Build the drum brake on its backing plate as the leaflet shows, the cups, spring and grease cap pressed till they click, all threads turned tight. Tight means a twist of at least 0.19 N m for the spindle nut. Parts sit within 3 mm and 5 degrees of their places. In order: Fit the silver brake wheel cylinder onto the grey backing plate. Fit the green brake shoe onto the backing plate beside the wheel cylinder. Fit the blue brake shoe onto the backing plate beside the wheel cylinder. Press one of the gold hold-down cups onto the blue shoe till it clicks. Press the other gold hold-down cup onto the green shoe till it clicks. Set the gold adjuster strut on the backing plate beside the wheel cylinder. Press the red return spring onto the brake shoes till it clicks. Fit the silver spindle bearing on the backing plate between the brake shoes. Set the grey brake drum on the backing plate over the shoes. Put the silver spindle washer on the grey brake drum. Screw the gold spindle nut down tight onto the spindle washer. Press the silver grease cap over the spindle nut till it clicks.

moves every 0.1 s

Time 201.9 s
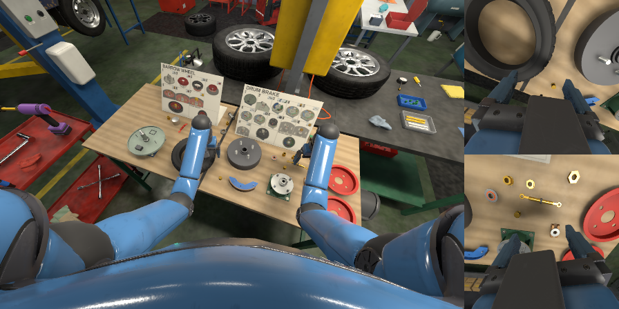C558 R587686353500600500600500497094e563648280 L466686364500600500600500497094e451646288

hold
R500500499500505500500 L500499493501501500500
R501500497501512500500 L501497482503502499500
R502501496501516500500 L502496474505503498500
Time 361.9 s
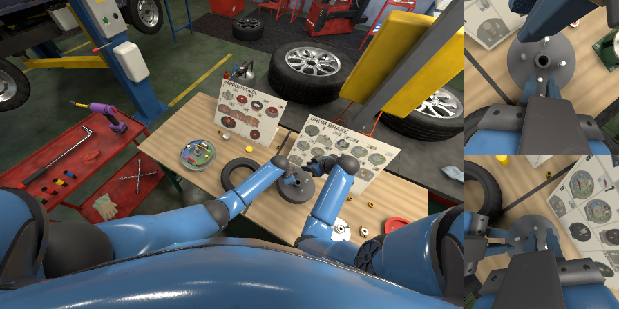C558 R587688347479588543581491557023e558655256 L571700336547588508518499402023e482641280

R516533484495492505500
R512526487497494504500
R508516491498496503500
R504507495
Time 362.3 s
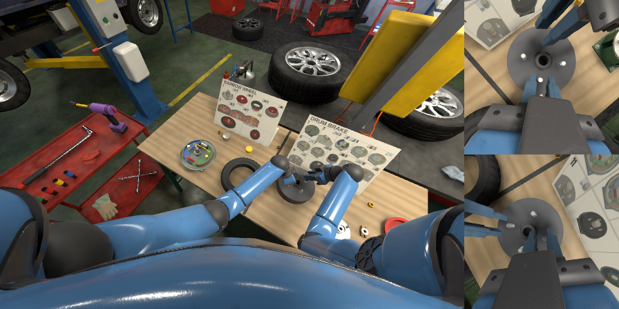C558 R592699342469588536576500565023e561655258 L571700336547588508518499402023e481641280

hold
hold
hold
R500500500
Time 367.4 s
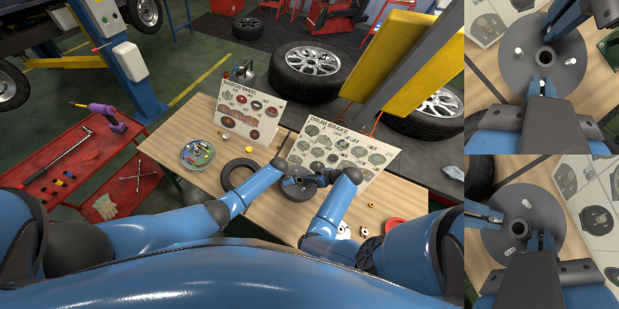C558 R592703340470589535576500565011e559655256 L569703335547588508518499402011e479641278

R467472507501499501500 L468476509
R463470508 L464474509501499499500
R462472508 L463475509
R464474507 L465477509
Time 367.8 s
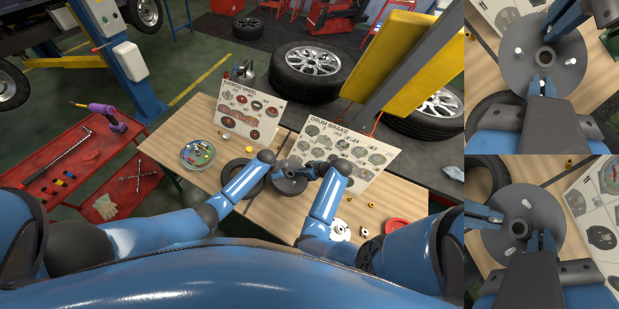C558 R578695345470589535576500565011e557655255 L555695340547588508519499402011e472646276

R468477507501499502500 L468480509500499500500
R469479507501498502500 L470482508
R468480507 L469483508
R466480507 L467484509
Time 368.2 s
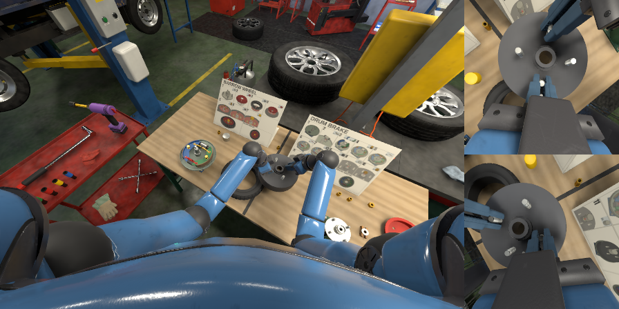C558 R564689349470589535576500565011e554655255 L541689344547588508519499402011e465648276

R465481508 L466485509
R464482508 L465486509501499500500
R466483507 L467487508
R467484507501498502500 L468488508501499500500
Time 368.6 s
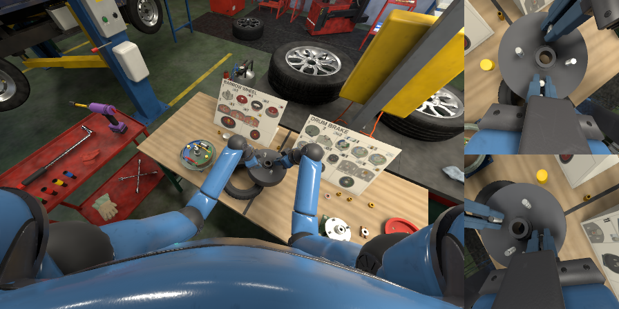C558 R550685354470589535576500565011e553655258 L527685349547588509520499402011e460650275

R466485508 L467488509
R464485508 L465488509
R466484508 L467488508501499499500
R467484507 L468487508
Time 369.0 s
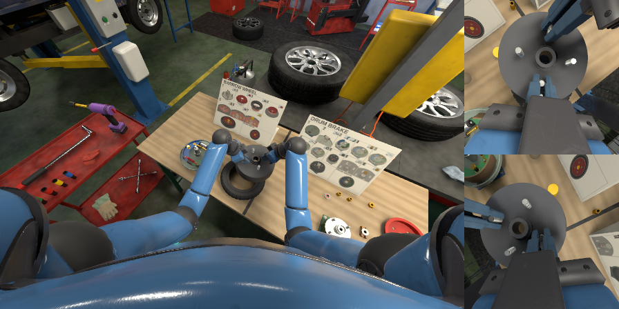C558 R535682359470589534575500566011e551654262 L512682354547588509520499402011e455650276

R465482508502499502500 L466486509
R463481509502498502500 L464484509501499500500
R461480509501498502500 L462483510
R460479510 L461482510500499500500
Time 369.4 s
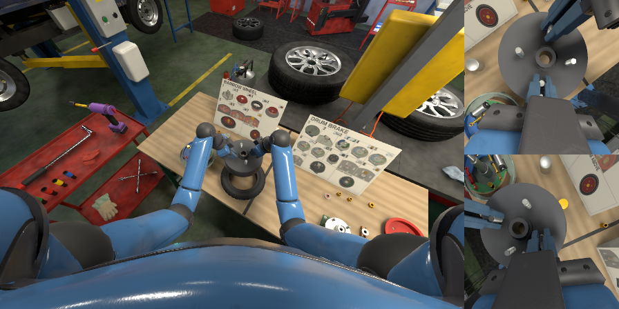C558 R519678364469589534574500567011e547652269 L496678359547588509521499402011e451650278

R460478510 L461482511
R461478510 L462482511501499499500
R464480508 L465483509
R467481507501498502500 L468484507
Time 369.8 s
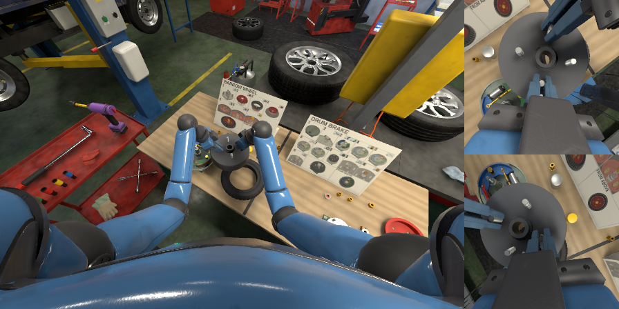C558 R503673370469589534574500567011e541649277 L480673364547588510522499402011e446648283

R467482507 L468486507501498500500
R465483508 L466486508
R466485508 L467488508
R468487507 L469491508
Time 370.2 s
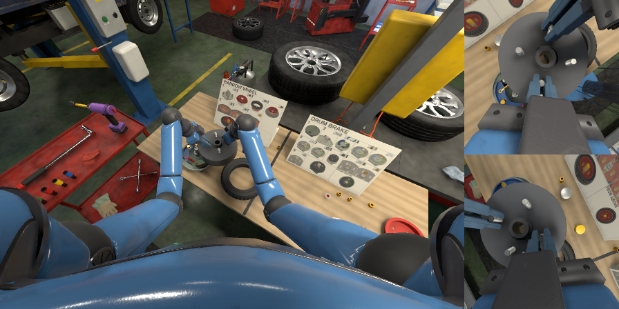C558 R488670375469589534573500568011e534644284 L465670369546588510523499403011e441646287

R466490508 L467494508
R462492509502498502500 L463495509501499499500
R462494509 L463497509
R464496509 L465499509
